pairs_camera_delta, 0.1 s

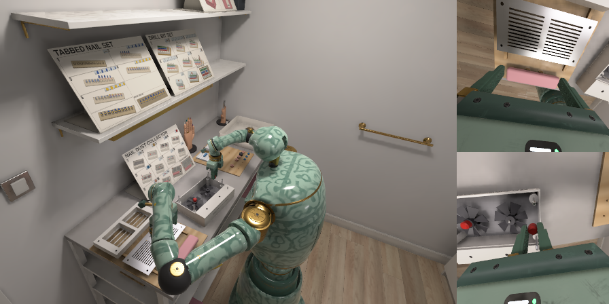R -80 135 1369, -6 83 55, 42 -48 77, 19. L -253 321 971, -8 84 54, 43 -46 78, 110. Base. Camera 971, 7 -83 -55

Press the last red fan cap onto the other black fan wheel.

R: position x=-25 y=+20 z=-31 rotation rx=-0.4 ry=-0.3 rz=+0.4 grip=-19 | L: position x=+0 y=+0 z=+0 rotation rx=+0.1 ry=+0.0 rz=+0.0
